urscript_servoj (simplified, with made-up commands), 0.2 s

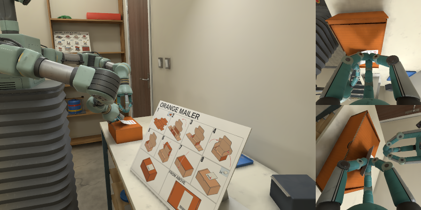R joints 75 24 -116 118 12 -48 134, 453 87 114, 45 71 -54, 75 4 66, 0, tips 0 -11 145, 5 1 146, -6 2 146. L joints 84 43 -98 98 -107 77 66, 502 163 131, -2 -29 -96, 82 54 -18, 0, tips 0 9 144, 6 -1 144, -5 -1 144. Torso joints 447. Base. Camera 355 -1090 451, 25 94 -23, 96 -27 -2
right: servoj([1.3172, 0.4104, -2.0197, 2.0549, 0.2015, -0.8449, 2.3413])
right: rq_move(255)
right: set_thumb([0.000, -0.011, 0.145])
right: set_index([0.005, 0.001, 0.146])
right: set_middle([-0.006, 0.002, 0.146])
left: servoj([1.4650, 0.7454, -1.7111, 1.7190, -1.8665, 1.3406, 1.1506])
left: rq_move(255)
left: set_thumb([0.000, 0.009, 0.144])
left: set_index([0.006, -0.001, 0.144])
left: set_middle([-0.005, -0.001, 0.144])
set_torso([0.447])
set_base([0.000, 0.000, 0.0000])

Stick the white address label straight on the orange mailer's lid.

right: servoj([1.3512, 0.3922, -2.0446, 2.0168, 0.2792, -0.7661, 2.3360])
right: rq_move(252)
right: set_thumb([0.000, -0.002, 0.140])
right: set_index([-0.011, -0.007, 0.135])
right: set_middle([0.009, -0.005, 0.135])
left: servoj([1.4428, 0.6993, -1.7041, 1.7122, -1.8985, 1.3274, 1.2671])
left: set_thumb([0.000, 0.010, 0.145])
left: set_index([0.007, -0.002, 0.145])
left: set_middle([-0.004, -0.001, 0.144])
